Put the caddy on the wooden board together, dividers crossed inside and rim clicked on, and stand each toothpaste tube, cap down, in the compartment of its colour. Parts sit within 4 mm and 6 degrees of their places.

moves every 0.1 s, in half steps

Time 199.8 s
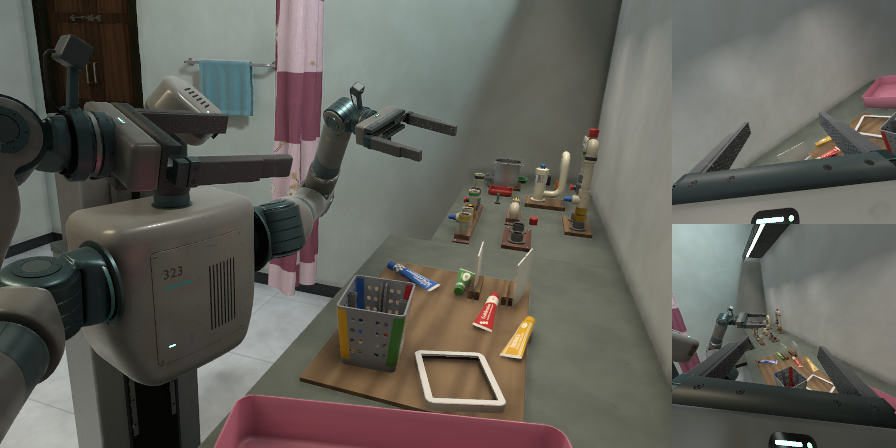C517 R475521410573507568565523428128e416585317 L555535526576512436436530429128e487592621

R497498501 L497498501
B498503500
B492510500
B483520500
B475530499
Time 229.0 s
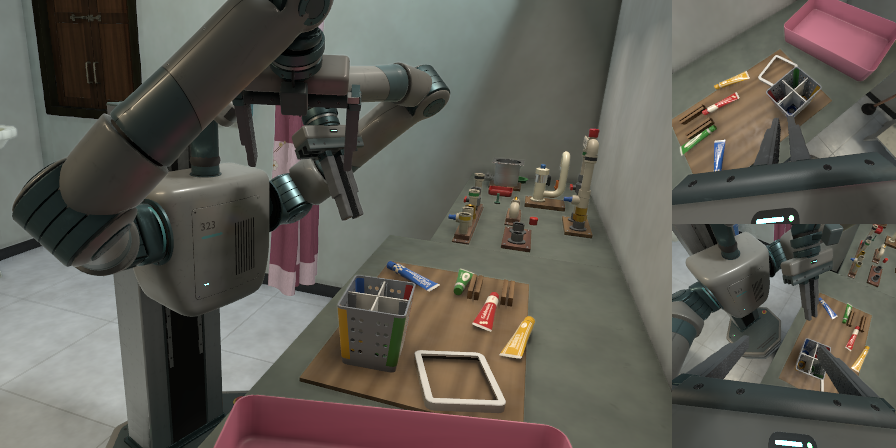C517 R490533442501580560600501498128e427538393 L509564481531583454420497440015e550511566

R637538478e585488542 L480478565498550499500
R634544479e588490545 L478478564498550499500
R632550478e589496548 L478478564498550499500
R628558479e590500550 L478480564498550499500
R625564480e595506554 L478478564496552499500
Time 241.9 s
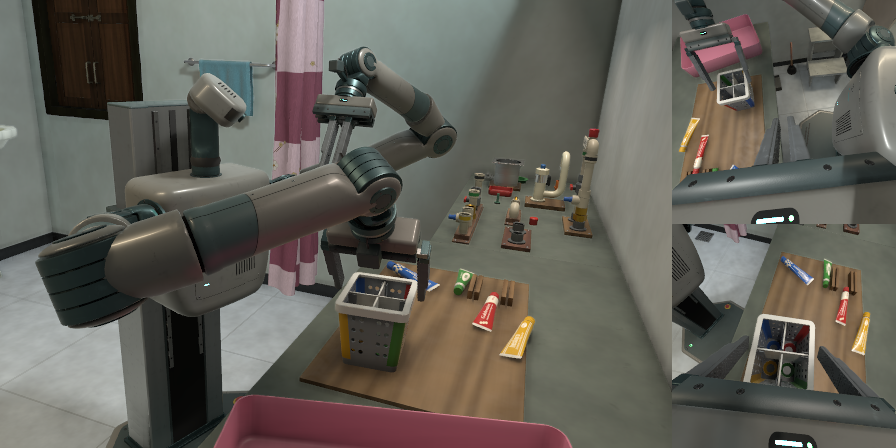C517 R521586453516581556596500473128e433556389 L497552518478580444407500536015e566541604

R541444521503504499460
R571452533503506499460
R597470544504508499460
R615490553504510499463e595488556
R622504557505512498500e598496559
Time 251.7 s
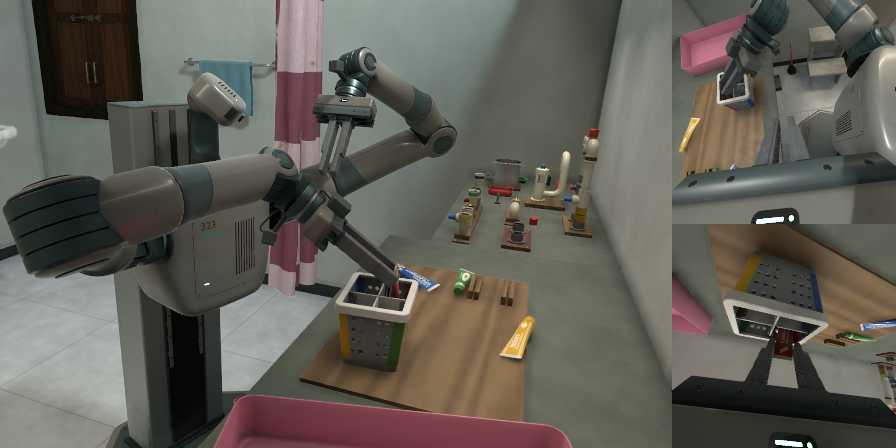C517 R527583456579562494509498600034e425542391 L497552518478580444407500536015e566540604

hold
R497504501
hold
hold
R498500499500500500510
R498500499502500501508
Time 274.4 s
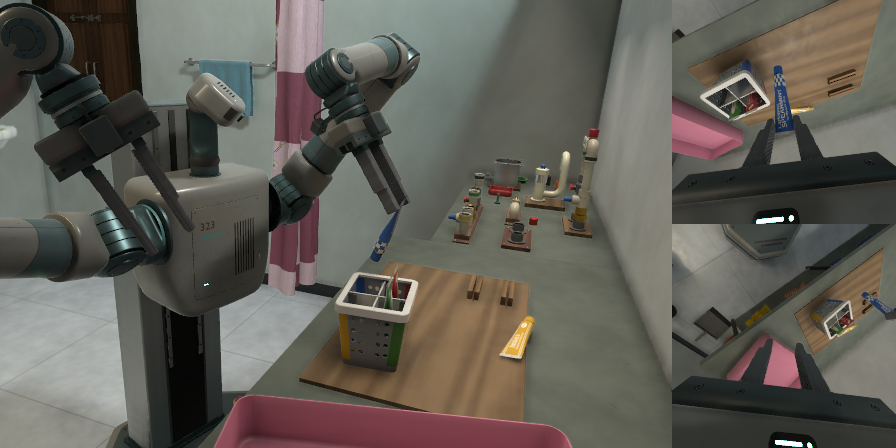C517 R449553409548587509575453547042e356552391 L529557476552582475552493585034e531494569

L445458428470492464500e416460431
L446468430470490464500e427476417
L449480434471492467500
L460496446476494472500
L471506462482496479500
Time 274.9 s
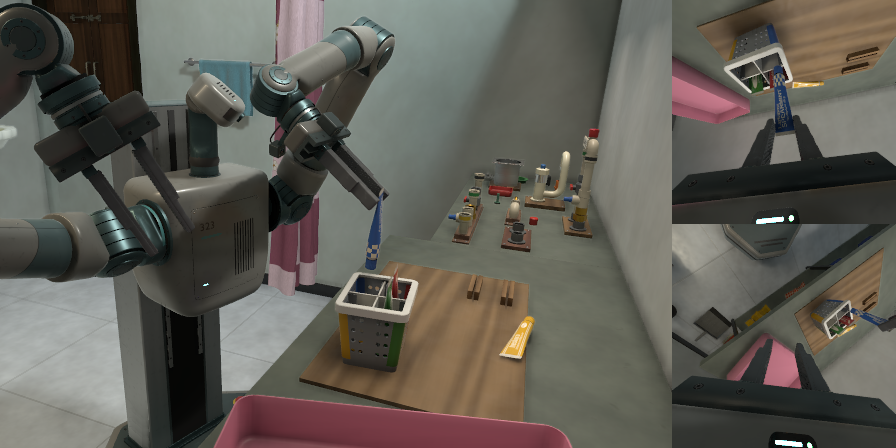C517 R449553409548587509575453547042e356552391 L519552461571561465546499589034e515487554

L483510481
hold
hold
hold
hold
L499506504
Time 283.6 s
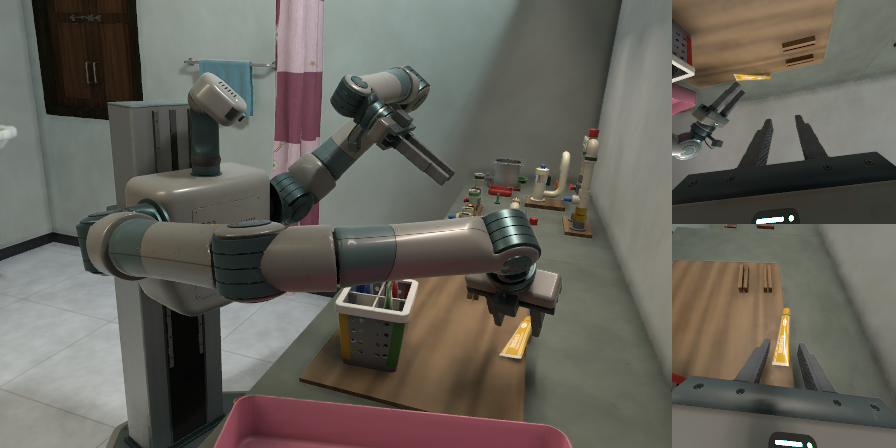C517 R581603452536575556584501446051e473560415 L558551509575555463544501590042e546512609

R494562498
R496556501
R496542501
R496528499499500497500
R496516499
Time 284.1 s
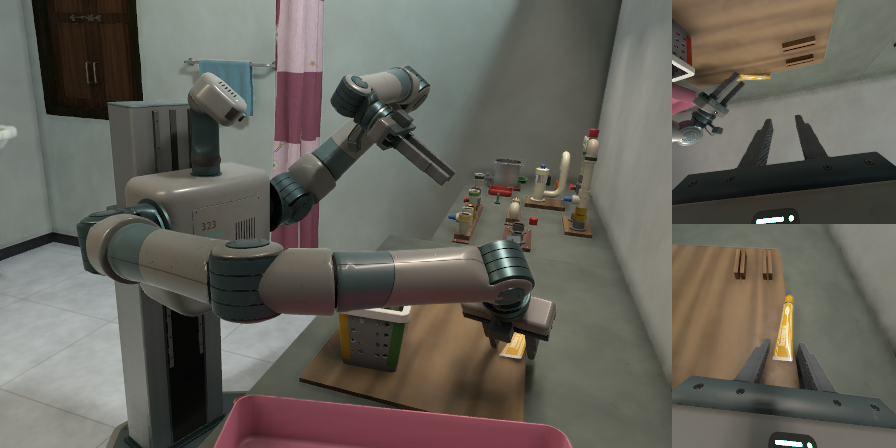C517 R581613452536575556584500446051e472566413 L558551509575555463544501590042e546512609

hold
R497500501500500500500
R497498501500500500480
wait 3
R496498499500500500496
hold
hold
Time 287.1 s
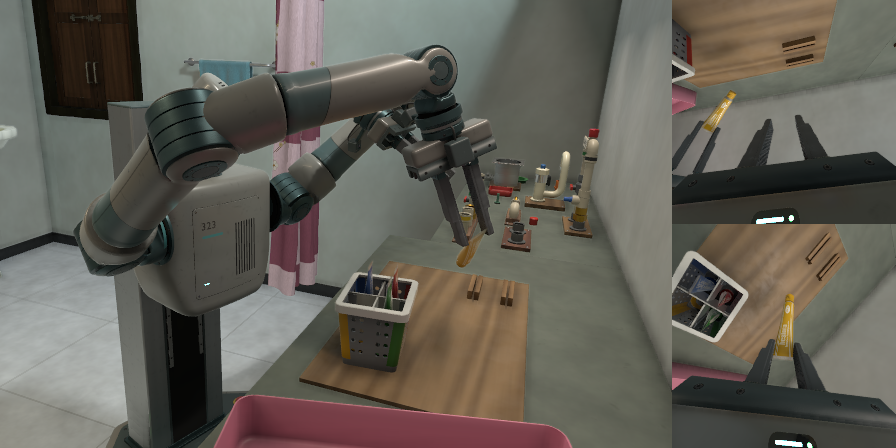C517 R556560448539592500589463527034e452519420 L558551509575555463544501590042e546512609

R425442495461470491500e428448494
R424446495461470491500
R421448496459470490500
R419452495459472490500
R418456497461470491500
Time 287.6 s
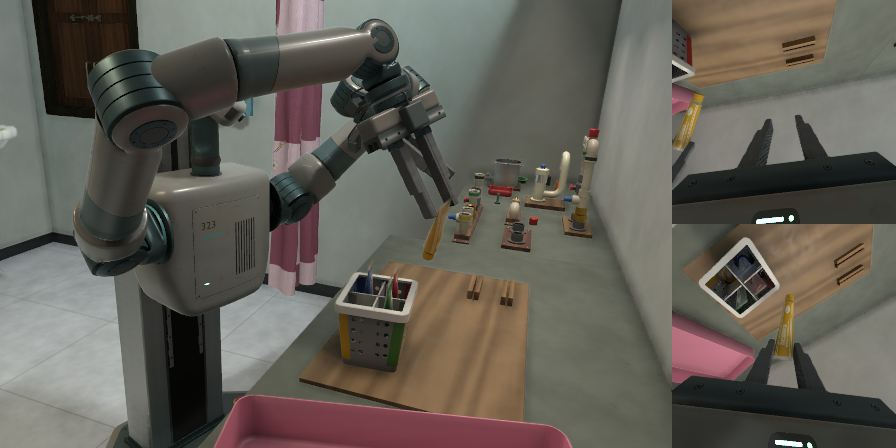C517 R541550447547586483578468554034e436509418 L558551509575555463544501590042e546512609

R417462496461470491500
R414468498462470489500
R412476497460470488500
R413488500460472488500
R416502498461472491500
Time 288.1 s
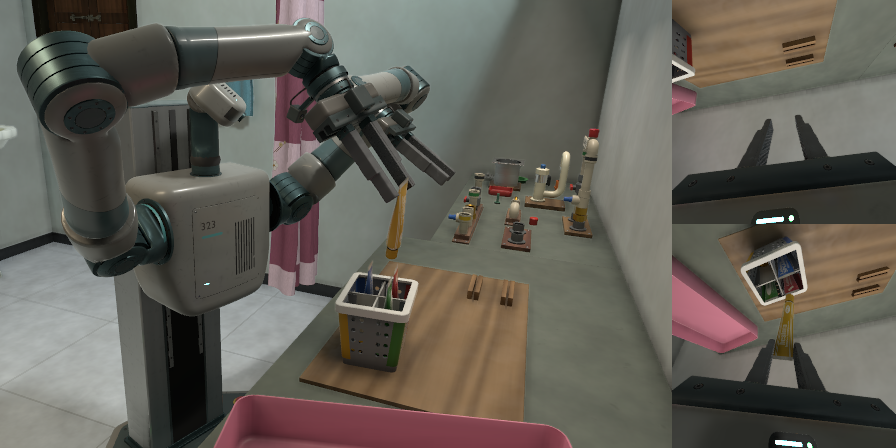C517 R524544446559575471562481576034e418506414 L558551509575555463544501590042e546512609

R426522500461472491500e426506476
R439538500463472491500
R458548500470478494500
R474548502479484495500
R487536500488490498500
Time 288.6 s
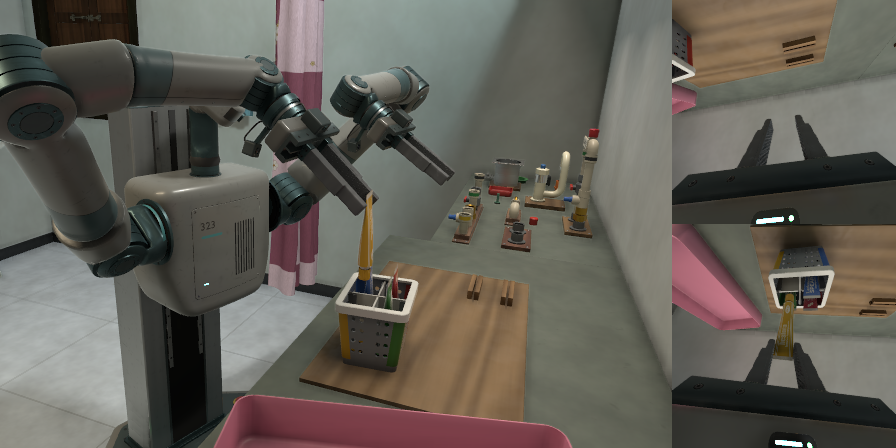C517 R513551446569564466547497588034e407508409 L558551509575555463544501590042e546513609

R495522502
hold
R497502501
hold
hold
R498504499498500499500
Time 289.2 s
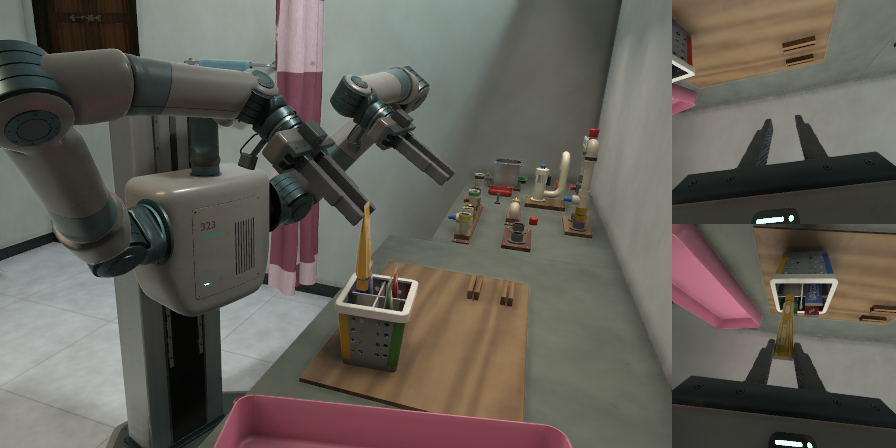C517 R513554446570563466545499590034e407509408 L558551509575555463544501590042e546512609

R500514500
R500536500
R500558500e517516487
R498576499e522522484
R498584499e527526482
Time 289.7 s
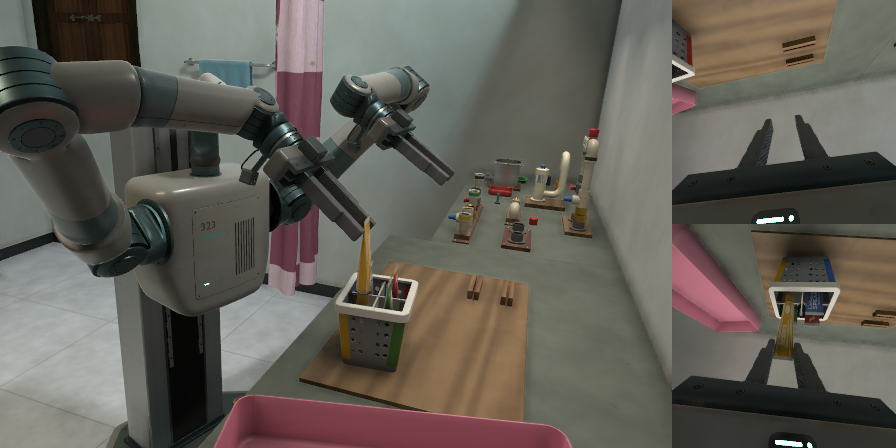C517 R513562446570562465545500590034e409511407 L558551509575555463544501590042e546512609

R497586501e532528481
R497586501e536530481
R497574501e534528482
R497562501e529524485
R497546501e523520489
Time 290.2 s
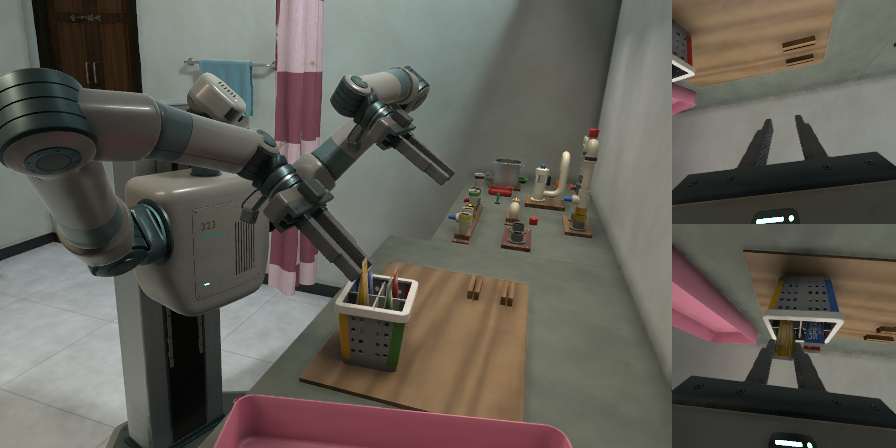C517 R513578446570562465545500590034e416516404 L558551509575555463544501590042e546512609

R497536501e520518492
R497526501e515514493
R498520499e511512493
Re506508494
hold
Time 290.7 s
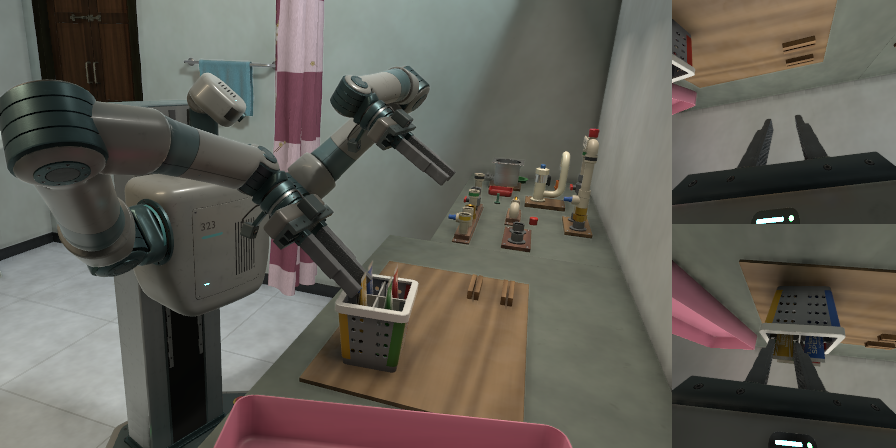C517 R513584446570563465544500590034e419519402 L558551509575555463544501590042e546512609

hold
hold
R497498501500500500510
R497498501500500500508
hold
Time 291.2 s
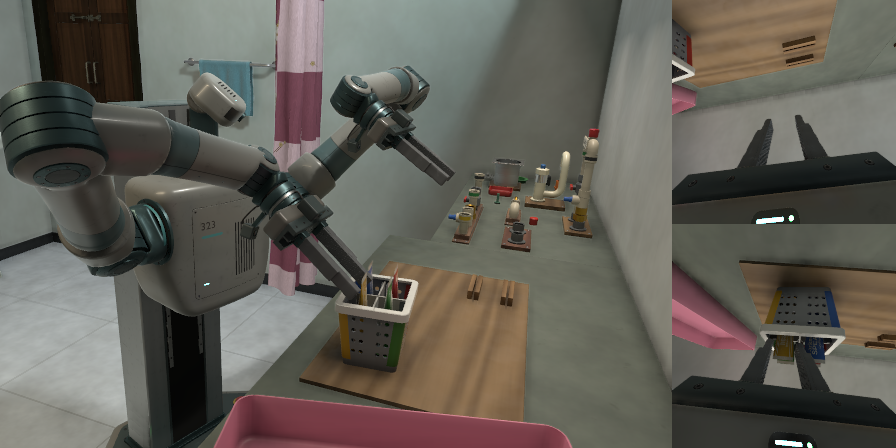C517 R513584446570563465544500590042e419519402 L558551509575555463544501590042e546512609

hold
hold
hold
R497488501
R497474501
R495448502
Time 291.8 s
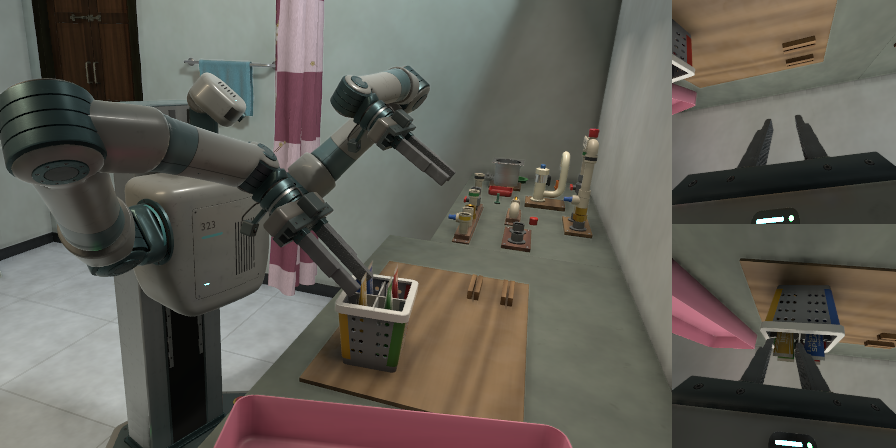C517 R513582446570563465544500590042e418519403 L558551509575555463544501590042e546512609

R488426504e461468516
R475408512e447460520
R462400518e438456525
R451404525e438460525
R447414526e441464524
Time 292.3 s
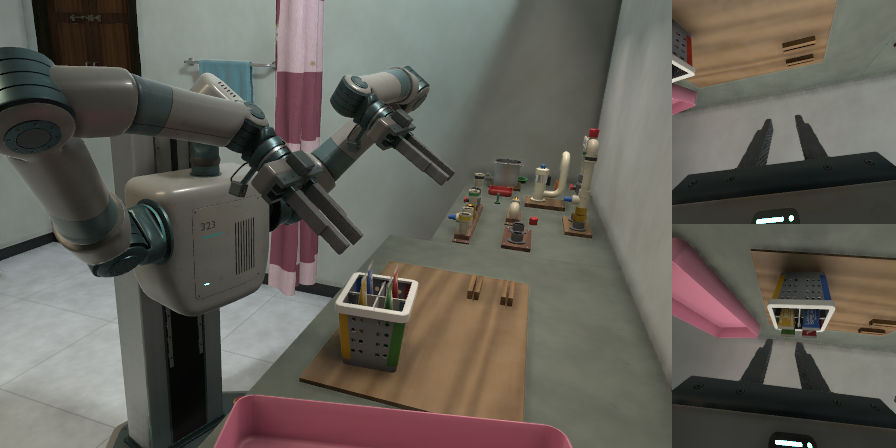C517 R507564448570563465544500590042e408511407 L558551509575555463544501590042e546512609

R454434522
R464454517
R480474510
hold
R495494502
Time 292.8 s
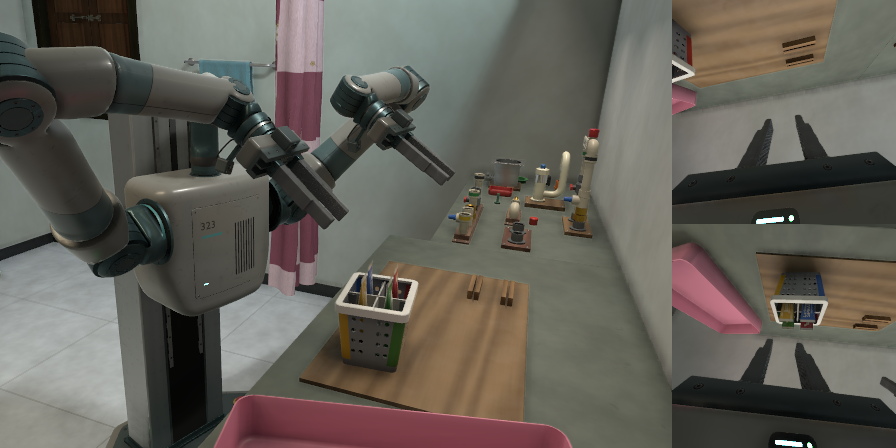C517 R502557451570563465544500590042e401507409 L558551509575555463544501590042e546512609

hold
hold
hold
hold
hold
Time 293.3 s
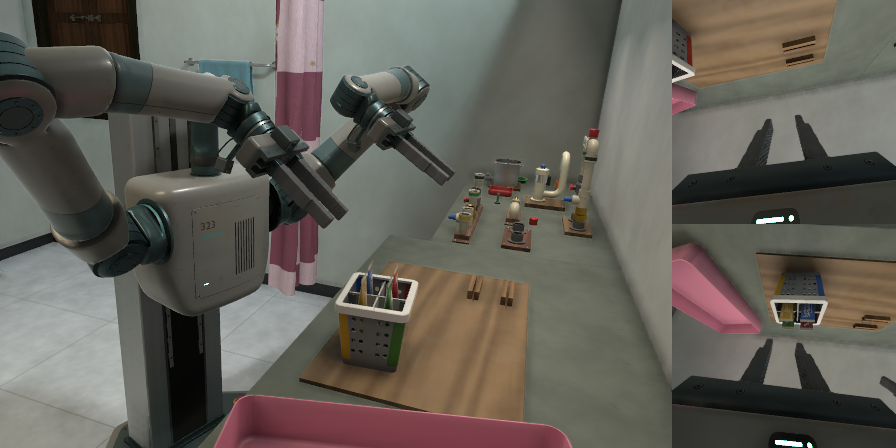C517 R502557451570563465544500590042e401507409 L558551509575555463544501590042e546512609

hold
hold
hold
hold
hold
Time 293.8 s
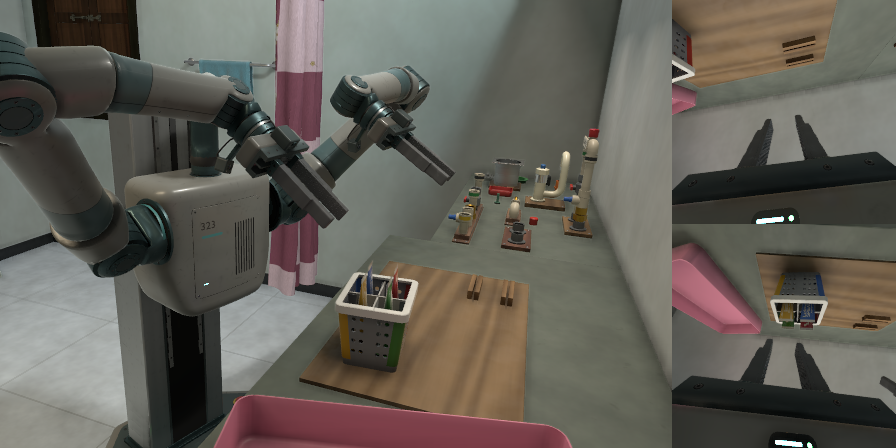C517 R502557451570563465544500590042e401507409 L558551509575555463544501590042e546512609

done
